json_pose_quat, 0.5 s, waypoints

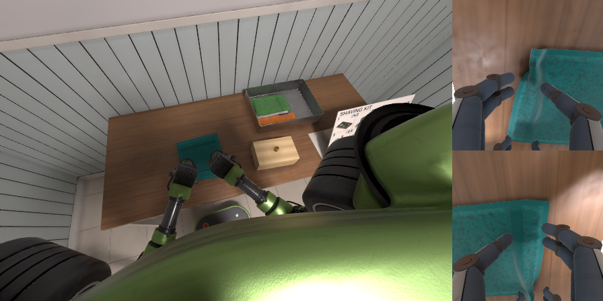R 371 -70 45, 0 0 -100, -100 2 0, 41, tips 0 -30 146, 12 28 147, -12 29 147. L 374 73 46, 0 0 -100, 100 -2 0, 37, tips 0 28 145, 12 -27 146, -12 -27 146. Base. Camera 90 -19 860, 41 -13 -90, -31 -95 0
{"right": {"position": [0.371, -0.070, 0.045], "rotation": [0.002, -0.700, 0.714, 0.000], "gripper": 0.041, "thumb": [0.000, -0.030, 0.146], "index": [0.012, 0.028, 0.147], "middle": [-0.012, 0.029, 0.147]}, "left": {"position": [0.374, 0.073, 0.046], "rotation": [0.000, -0.715, -0.700, -0.001], "gripper": 0.037, "thumb": [0.000, 0.028, 0.145], "index": [0.012, -0.027, 0.146], "middle": [-0.012, -0.027, 0.146]}, "base": [0.000, 0.000, 0.000]}

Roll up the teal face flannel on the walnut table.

{"right": {"position": [0.369, -0.069, 0.027], "rotation": [0.002, -0.683, 0.731, 0.000], "index": [0.012, 0.029, 0.147]}, "left": {"position": [0.386, 0.074, 0.030], "rotation": [0.001, -0.748, -0.664, 0.000], "gripper": 0.033, "thumb": [0.000, 0.025, 0.145], "index": [0.012, -0.025, 0.147], "middle": [-0.012, -0.024, 0.146]}}
